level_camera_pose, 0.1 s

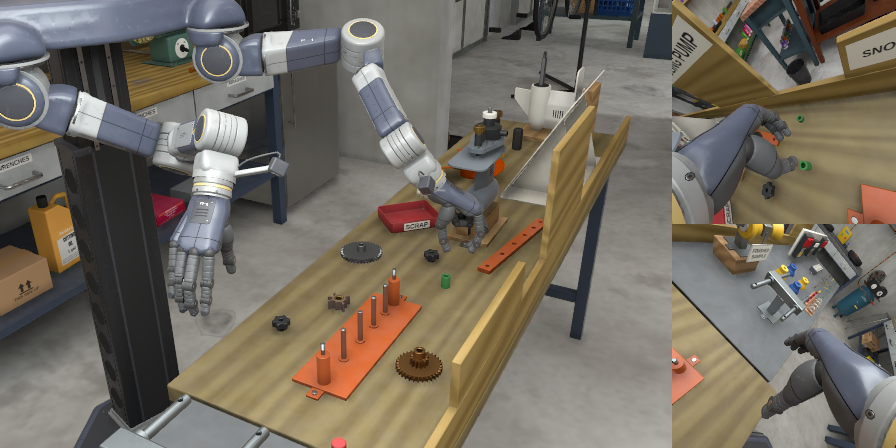R -196 539 883, 2 100 1, -24 1 -97, 96, tips 15 -12 123, 21 106 124, 4 106 125, -13 107 122, -28 104 102. L 229 630 1171, 0 100 0, -100 0 -5, 33, tips 15 -23 125, 24 -70 126, 7 -71 125, -10 -40 66, -22 -39 60. Base. Camera 735, -1 44 90, 100 2 0
R451635471502600501476501403096t500500500i500500500m500500500r500500500l500500500 L557658543500600500400500495033t500500500i500500500m500500500r500500500l500500500 B500500500

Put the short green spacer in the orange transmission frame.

L557657543500600500400500495033i500501500m500501500r500500501 B505501500
